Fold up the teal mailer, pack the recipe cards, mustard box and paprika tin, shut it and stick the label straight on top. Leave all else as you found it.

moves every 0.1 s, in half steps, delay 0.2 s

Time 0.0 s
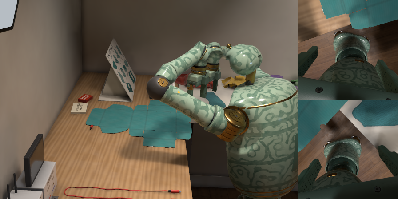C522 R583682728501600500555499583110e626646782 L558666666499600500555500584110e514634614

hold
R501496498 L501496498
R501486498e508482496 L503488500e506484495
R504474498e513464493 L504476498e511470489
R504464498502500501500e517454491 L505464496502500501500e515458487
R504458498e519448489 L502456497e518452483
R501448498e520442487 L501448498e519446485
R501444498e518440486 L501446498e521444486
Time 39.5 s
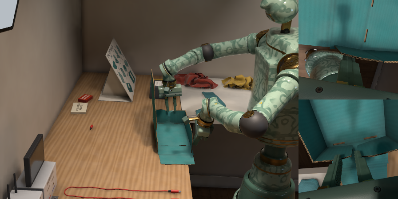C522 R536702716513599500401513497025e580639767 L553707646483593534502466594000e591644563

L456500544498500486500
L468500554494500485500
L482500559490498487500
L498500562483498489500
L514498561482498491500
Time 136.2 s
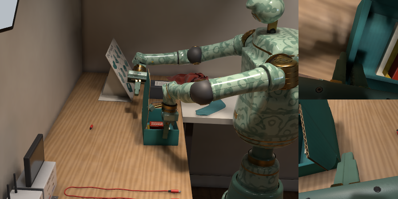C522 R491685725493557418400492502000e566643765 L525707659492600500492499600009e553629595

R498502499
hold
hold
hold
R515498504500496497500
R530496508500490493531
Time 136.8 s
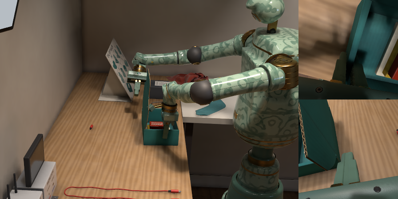C522 R491685724493557418400492502000e566643765 L525707659492600500492499600009e553629595

R536498505500488493500
R536500495500490493540
R534502486500490493540
R530500478500490493529
R518500483
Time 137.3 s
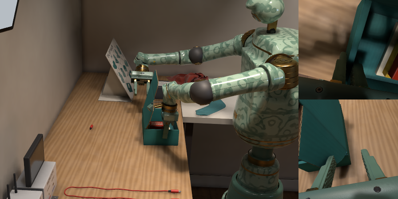C522 R499685724504558418400498494070e569644769 L525707659492600500494499600009e553629595

R509500492
hold
hold
R497498480
R494496462498500499492
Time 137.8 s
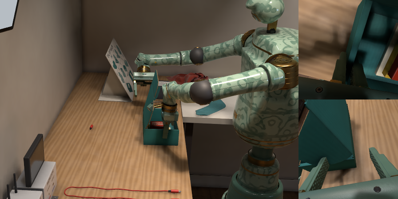C522 R502685722507558419400500491078e570645770 L525707659492600500494499600009e553629595

R491494453
R488492453500500500486
R489492451
R491494453500500500489
R494496452
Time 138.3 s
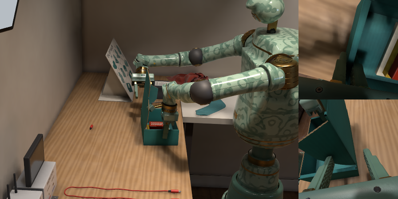C522 R500684712508558419400500491057e567645765 L524707659491600500491499600009e553629595

R494496455499502502492
R494498465
R495500481500500500462
R496500489
R496502492
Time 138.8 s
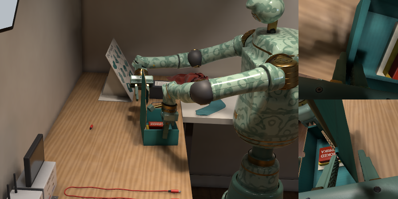C522 R499683703507558419400500491009e565646761 L524707659491600500490499600009e553629595

R497502490
hold
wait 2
L500500500
L500486500497502500521
L500450497
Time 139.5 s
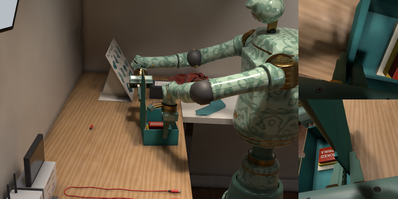C522 R498683702508558419401500490007e565646760 L524707659491600500490499600009e553629595

L499414494500506503500
L499422479505526514500
L498448470508548526494
L497468462510560533500
L496474459512562534490
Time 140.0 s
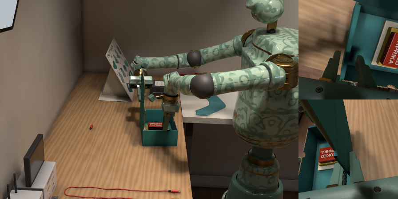C522 R498683701508557418400499490007e565646760 L524693656485599503503498600030e554621586

L492476458512564534500
L485480461510562536493
L475482463510562536500
R500502500501502498500 L468484466510562533500
L463488466510562533500
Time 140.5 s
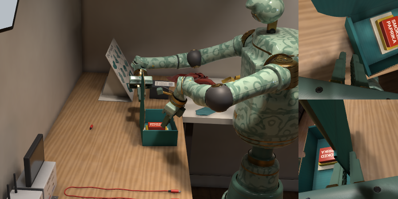C522 R498683701508557418400499490007e565646760 L521687646462588528557498582011e567625562

L456488469512562534496
L456492471511558531500
L458490475510552530500
L451494482509540525495
L429500491509520517500
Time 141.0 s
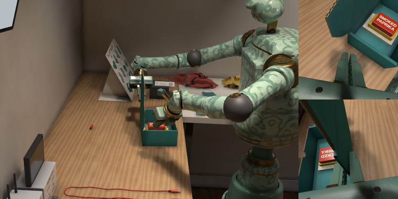C522 R498683701508557418400500491007e565646760 L511683638461572557589515542003e577626552

L424506504512506507500
L444506520514506498500
L472502534516512492500
L493500542520518487500
L503498538517518488500
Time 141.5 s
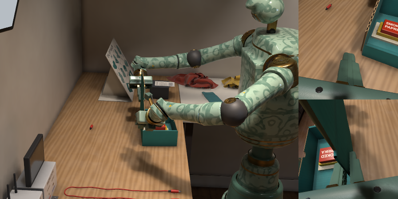C522 R498683701508557418400500491007e565646760 L495683638465562570593519531000e571634560

L504498521509510495500
hold
hold
hold
L522496504502508494500
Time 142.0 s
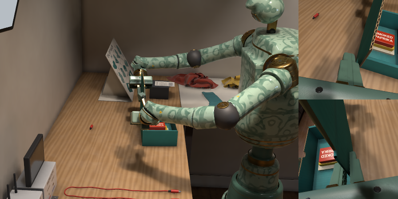C522 R498683701508557418400500491007e565646760 L494683644475557579597510523000e569638565

L541494509503514490538
L543492520503514490500
L533488533503512492540
L520480543509510495532
R497502500 L506472548515506497500
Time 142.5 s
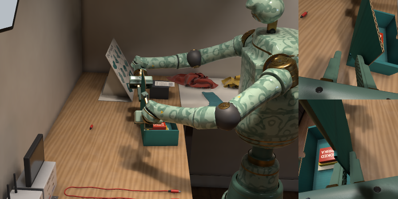C522 R499683701509557418401500489007e564646760 L502682647486557581599504514040e569638564

L499470547518504499500
L495470546520504500500
L493470545518502499500
L492474547517502501494
L491474548517500501500
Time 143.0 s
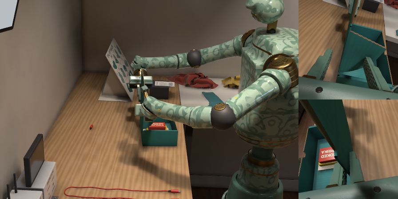C522 R498683701508557419400500491007e565646760 L502675659491544589600501510060e567642570

L491476544517500501496e496528532
L494484528e499524524
L496496512504500501460e497512513
L496500505500500500460e498504506
L498502503500500500480e499502504
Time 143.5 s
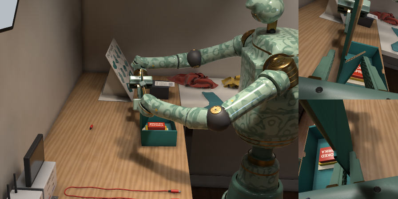C522 R498683701507557418400500491007e565646760 L500670668492534594600500509021e565647577

L499502504
hold
hold
hold
hold
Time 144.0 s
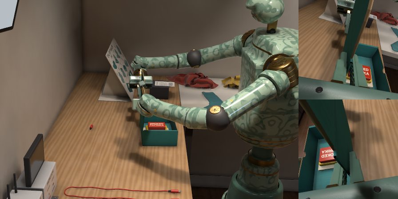C522 R498683701508557419400500490007e565646760 L500670668493534594600501507008e565647578

R500500503
R498496509500502500511
R497484523
R495470539
R495464546 L503502500
R496464548
R496466548
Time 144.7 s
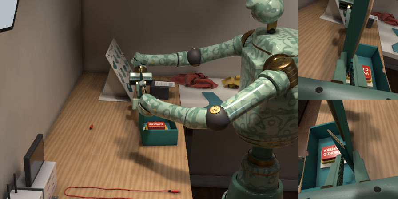C522 R498679708507558419400500491018e565643763 L500670668492534594600501509008e565647578

R498470542
R498480526
hold
hold
hold
